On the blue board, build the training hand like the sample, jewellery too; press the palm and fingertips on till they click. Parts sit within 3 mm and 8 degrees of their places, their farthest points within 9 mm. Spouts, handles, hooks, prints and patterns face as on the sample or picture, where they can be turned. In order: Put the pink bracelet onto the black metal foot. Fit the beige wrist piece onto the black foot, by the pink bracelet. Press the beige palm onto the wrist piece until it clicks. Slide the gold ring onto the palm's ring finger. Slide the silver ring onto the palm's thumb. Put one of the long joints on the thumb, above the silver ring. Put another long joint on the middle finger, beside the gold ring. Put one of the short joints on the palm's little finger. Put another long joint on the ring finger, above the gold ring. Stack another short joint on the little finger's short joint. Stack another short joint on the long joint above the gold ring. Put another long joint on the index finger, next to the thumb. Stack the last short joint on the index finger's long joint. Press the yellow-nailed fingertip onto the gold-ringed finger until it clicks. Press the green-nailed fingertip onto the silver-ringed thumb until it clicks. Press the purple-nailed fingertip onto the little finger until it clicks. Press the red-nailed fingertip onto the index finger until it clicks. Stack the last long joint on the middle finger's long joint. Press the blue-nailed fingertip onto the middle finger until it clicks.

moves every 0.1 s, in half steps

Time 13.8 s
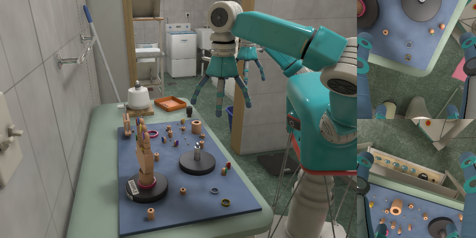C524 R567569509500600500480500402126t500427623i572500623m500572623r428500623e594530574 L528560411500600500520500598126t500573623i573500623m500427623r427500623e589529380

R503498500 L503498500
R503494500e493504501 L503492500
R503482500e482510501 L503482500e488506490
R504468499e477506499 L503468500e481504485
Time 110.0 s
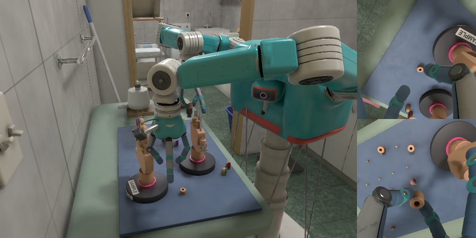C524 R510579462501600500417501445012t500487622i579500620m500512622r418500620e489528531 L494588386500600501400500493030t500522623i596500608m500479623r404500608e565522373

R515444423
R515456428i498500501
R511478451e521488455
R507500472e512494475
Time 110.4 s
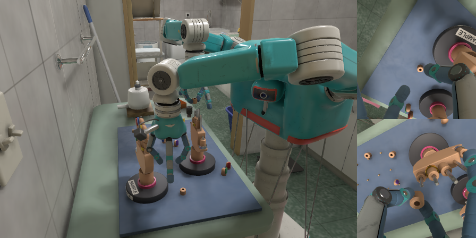C524 R512570447501600500417501445012t500487622i576500622m500512622r420500620e494523517 L494588386500600501400500493030t500522623i596500608m500479623r404500608e565522373

hold
hold
R501498501
hold
R501500501
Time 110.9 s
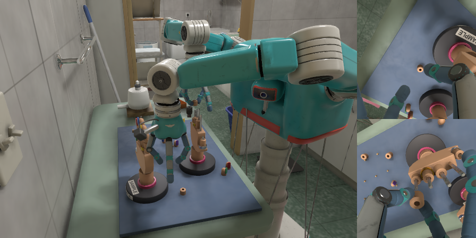C524 R512571446501600500417500445012t500487622i575500622m500512622r420500620e495523516 L494588386500600501400500493030t500522623i596500608m500479623r404500608e565522373

R503508503500498500500
R503514503499498499500
R501516501
R501518501
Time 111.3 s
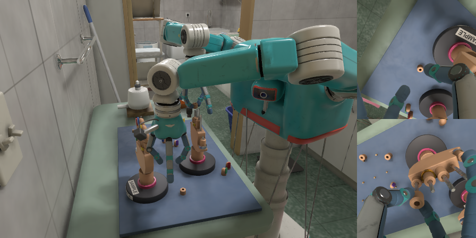C524 R512574446501600499417501444012t500487622i575500622m500512622r420500620e494525516 L494588386500600501400500493030t500522623i596500608m500479623r404500608e565522373

R503516500501500499500
R503516500
R501520501
R501522501t500506497m500491495r496500498
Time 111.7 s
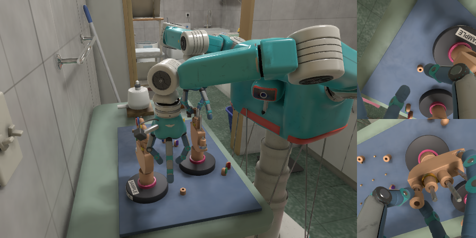C524 R513579446502600500417502444012t500487622i575500622m500512622r420500620e493528516 L494588386500600501400500493030t500522623i596500608m500479623r404500608e565522373

R501518501t500502499m500497499r499500499
R503512500t500499500m500501500r501500500
R501506501t500498500m500502500r501500501
Rt500497500m500503500
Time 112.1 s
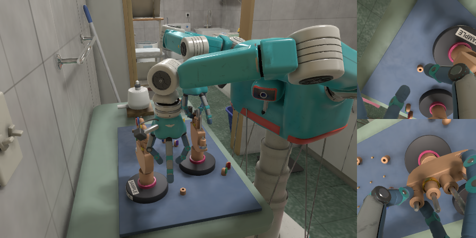C524 R513582446502600500417502444015t500486623i575500622m500514623r420500620e493530516 L494588386500600501400500493030t500522623i596500608m500479623r404500608e565522373

R501498501t500496500m500504500
Rt500494500i510500495m500506500r493500495
Ri512500494r489500492
Ri512500493m500504500r491500494
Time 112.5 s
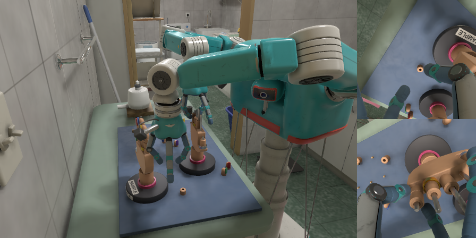C524 R513583446502600500417502444026t500480623i583500619m500519623r414500617e493530516 L494588386500600501400500493030t500522623i596500608m500479623r404500608e565522373

R501494501i510500493r491500493
R501482501t500499501r493500495
R497470508500498500500i507500494
R489458527500496500500r497500497
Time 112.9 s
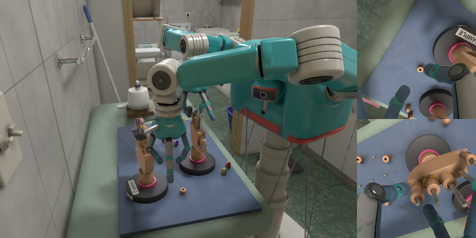C524 R512580447502600500418502443029t500478623i592500612m500521623r406500610e493528517 L494588386500600501400500493030t500522623i596500608m500479623r404500608e565522373

R483462549499492501500t500497500i504500497m500503501
R480496569499490501500
R485532580500488500500
R495554579501486501500m500501500e478522573
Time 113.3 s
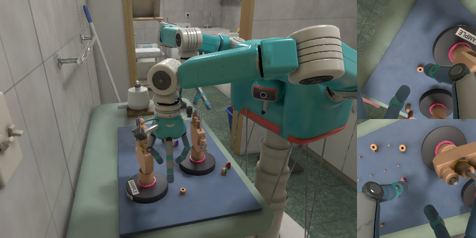C524 R508579461501600499422501438034t500476623i596500608m500524624r404500609e488529531 L494588386500600501400500493030t500522623i596500608m500479623r404500608e565522373

R506564574501486501500
R521570569501488501500
R531572562500488500500
R541570555500488500500
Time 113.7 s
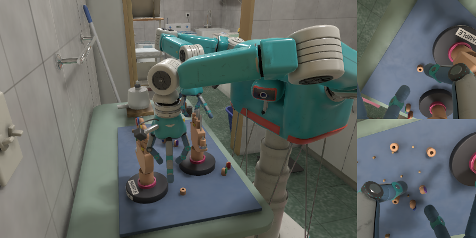C524 R512594476500600500429500430035t500475623i596500609m500524623r404500609e485535543 L494588386500600501400500493030t500522623i596500608m500479623r404500608e565522373

R547568550500490500500
R548562542501492501500
R543554534500492500500
R529538522500494500500
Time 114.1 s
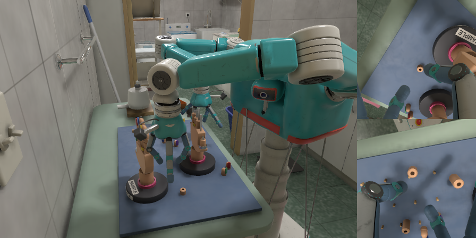C524 R521609485500600500434500425035t500475623i596500609m500524623r404500609e484544546 L494588386500600501400500493030t500522623i596500608m500479623r404500608e565522373

R517522512
R508510503
hold
hold
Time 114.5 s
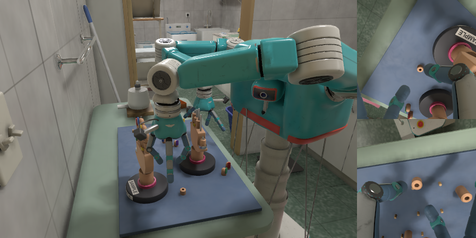C524 R524612486500600500434500424035t500475623i596500609m500524623r404500609e484546546 L494588386500600501400500493030t500522623i596500608m500479623r404500608e565522373

R500508500t500502500m500498500
R499520499t500503499m500495498
R499534499t500507497i497500502m500490496r503500503
R497542500t500502499i499500500m500498499r499500500
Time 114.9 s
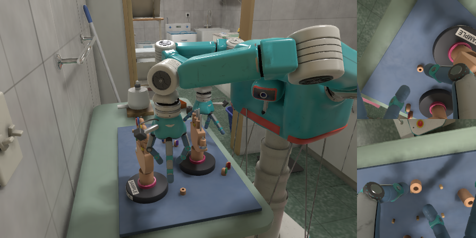C524 R523617486500600500434500425027t500479622i595500609m500519622r404500609e484549545 L494588386500600501400500493030t500522623i596500608m500479623r404500608e565522373

R500536500t500503499i498500501m500496499r502500502
R503524500t500501502i502500498m500500502r499500499
R501510501m500499502
R501502501t500502501m500499501
